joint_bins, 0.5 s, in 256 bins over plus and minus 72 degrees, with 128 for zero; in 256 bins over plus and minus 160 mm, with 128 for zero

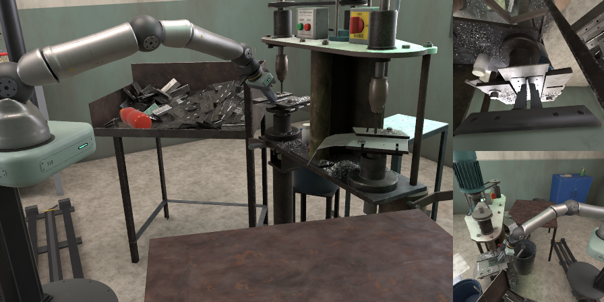R joints -37 70 32 47 -40 32 11, 585 645 838, 35 51 -79, -82 57 0, 7. Torso joints 460. Base. Camera 953 -844 1190, -33 88 -34, 94 33 -5

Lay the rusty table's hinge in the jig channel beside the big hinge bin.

127 130 129 124 128 130 126 1 128 128 128 128
